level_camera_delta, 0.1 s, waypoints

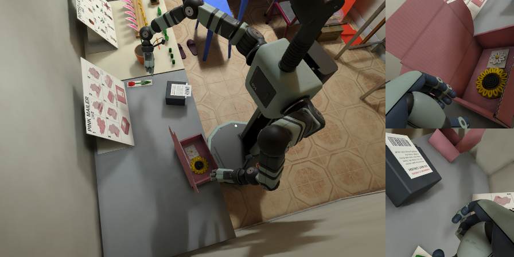R -184 1044 821, 0 100 0, 6 0 -100, 31, tips 13 9 91, 13 69 91, 5 37 63, -8 34 56. L 163 1018 227, -8 99 11, 99 9 -8, 32, tips 13 -17 105, 17 -62 105, 3 -61 106, -10 -62 102. Base. Camera 1161, 4 91 41, 100 -4 0

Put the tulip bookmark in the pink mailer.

R501499499501501500499t500500500i500500500m500500500r500500499 L501500499500501500501t500500500i500500500m500499499r500500500 B539425554
